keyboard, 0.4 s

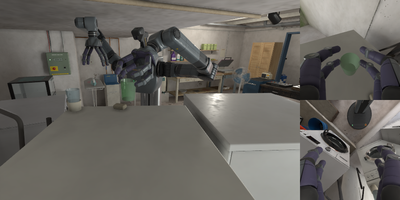R -393 116 1202, 0 100 0, 92 0 -38, 151, tips 22 -87 176, 22 87 176, -22 87 176, -22 -87 176. L -82 109 605, -46 50 -73, -86 -6 51, 53, tips 22 36 176, 22 -36 176, -22 -37 176, -22 38 176. Camera 1655, 0 31 95, 100 -1 0

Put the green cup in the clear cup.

L> a85 r14 w41 i1 e4 j2 x1 ring 0 -1 0
